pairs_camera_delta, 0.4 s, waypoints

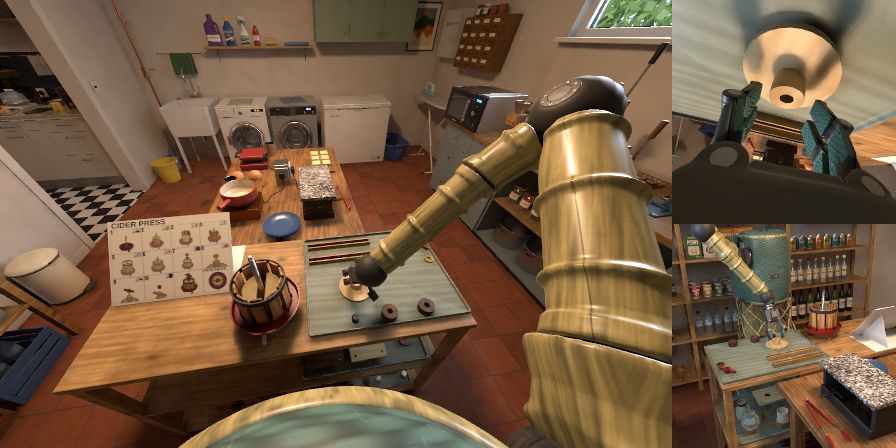R 74 190 812, -8 29 95, -99 9 -11, 64. Base. Head -8 40. Camera 739, 0 -77 -64

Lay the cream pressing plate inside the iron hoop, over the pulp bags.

position x=+0 y=+14 z=+12 rotation rx=+0.1 ry=-0.1 rz=+0.1 | base forward=+0 left=+0 turn_left=+0.0 | head pan=+0.2 tilt=+0.0
